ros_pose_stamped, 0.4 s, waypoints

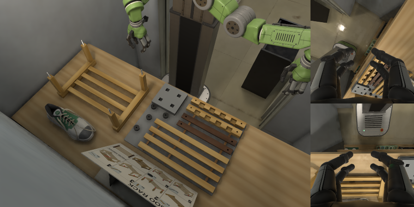R 221 -155 145, 0 0 -100, 0 100 0, 42, tips 18 -29 147, 18 29 147, -18 29 147, -18 -28 147. L 160 566 231, -1 0 -100, 91 41 -1, 42, tips 18 29 147, 18 -29 147, -18 -29 146, -18 29 146. Base. Camera 874 401 1024, -40 -29 -87, -53 85 -4
right_pose: {position: {x: 0.2205, y: -0.1554, z: 0.1452}, orientation: {x: 0.000, y: 1.000, z: 0.001, w: 0.002}}
right_gripper: {position: 0.0419}
right_thumb: {thumb_x: 0.0184, thumb_y: -0.0291, thumb_z: 0.1470}
right_index: {index_x: 0.0184, index_y: 0.0288, index_z: 0.1466}
right_middle: {middle_x: -0.0184, middle_y: 0.0288, middle_z: 0.1468}
right_ring: {ring_x: -0.0184, ring_y: -0.0285, ring_z: 0.1467}
left_pose: {position: {x: 0.1600, y: 0.5660, z: 0.2310}, orientation: {x: -0.541, y: -0.841, z: 0.002, w: 0.003}}
left_gripper: {position: 0.0417}
left_thumb: {thumb_x: 0.0184, thumb_y: 0.0291, thumb_z: 0.1468}
left_index: {index_x: 0.0184, index_y: -0.0287, index_z: 0.1467}
left_middle: {middle_x: -0.0184, middle_y: -0.0288, middle_z: 0.1463}
left_ring: {ring_x: -0.0184, ring_y: 0.0288, ring_z: 0.1463}
base: {forward: 0.0000, left: 0.0000, turn_left: 0.000}

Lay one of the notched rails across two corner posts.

right_pose: {position: {x: 0.2210, y: -0.1549, z: 0.1451}, orientation: {x: 0.000, y: 1.000, z: -0.001, w: 0.002}}
right_index: {index_x: 0.0184, index_y: 0.0296, index_z: 0.1466}
right_middle: {middle_x: -0.0184, middle_y: 0.0286, middle_z: 0.1469}
right_ring: {ring_x: -0.0184, ring_y: -0.0281, ring_z: 0.1468}
left_pose: {position: {x: 0.1606, y: 0.5665, z: 0.2305}, orientation: {x: -0.541, y: -0.841, z: 0.003, w: 0.002}}
left_gripper: {position: 0.0422}
left_thumb: {thumb_x: 0.0184, thumb_y: 0.0295, thumb_z: 0.1468}
left_index: {index_x: 0.0184, index_y: -0.0291, index_z: 0.1466}
left_middle: {middle_x: -0.0184, middle_y: -0.0289, middle_z: 0.1463}
left_ring: {ring_x: -0.0184, ring_y: 0.0290, ring_z: 0.1463}
base: {forward: 0.0012, left: -0.0025, turn_left: -0.017}
